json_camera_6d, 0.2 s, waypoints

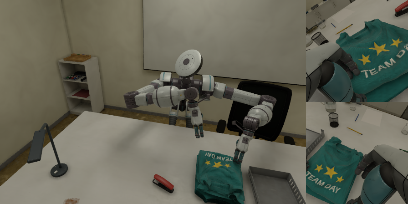R 315 183 1214, 33 73 60, -20 68 -71, 67, tips 21 14 153, 30 102 155, 6 102 155. L 568 373 1258, -9 83 55, 39 -47 79, 49, tips 21 -23 153, 30 -93 155, 6 -93 154. Base. Camera 1051, 1 -87 -49
{"right": {"position": [0.315, 0.183, 1.214], "rotation": [0.925, -0.113, -0.363, -0.197, 0.676, -0.710], "gripper": 0.067, "thumb": [0.021, 0.014, 0.153], "index": [0.030, 0.102, 0.155], "middle": [0.006, 0.102, 0.155]}, "left": {"position": [0.568, 0.373, 1.258], "rotation": [-0.915, -0.282, 0.288, 0.394, -0.475, 0.787], "gripper": 0.049, "thumb": [0.021, -0.023, 0.153], "index": [0.030, -0.093, 0.155], "middle": [0.006, -0.093, 0.154]}, "base": [0.000, 0.000, 0.000]}

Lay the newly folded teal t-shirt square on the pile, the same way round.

{"right": {"position": [0.315, 0.184, 1.214], "rotation": [0.925, -0.112, -0.363, -0.197, 0.676, -0.710], "gripper": 0.068, "thumb": [0.021, 0.014, 0.153], "index": [0.030, 0.102, 0.155], "middle": [0.006, 0.102, 0.155]}, "left": {"position": [0.568, 0.386, 1.265], "rotation": [-0.915, -0.286, 0.284, 0.395, -0.493, 0.776], "gripper": 0.050, "thumb": [0.022, -0.023, 0.153], "index": [0.030, -0.093, 0.154], "middle": [0.006, -0.093, 0.154]}, "base": [0.000, 0.000, 0.000]}
